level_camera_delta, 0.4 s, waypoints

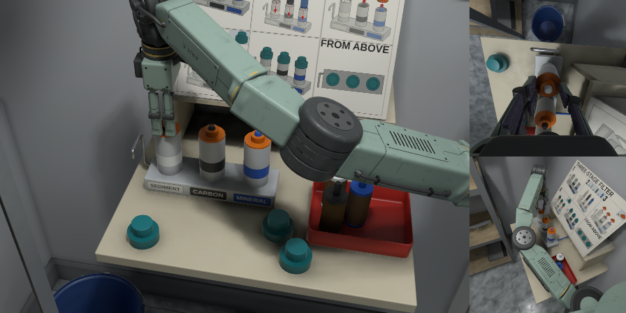R -123 631 850, 0 100 0, 11 0 99, 41. Base. Camera 791, 1 65 76, 100 -1 0

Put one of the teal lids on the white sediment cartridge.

R500475500500488500514 B499500500
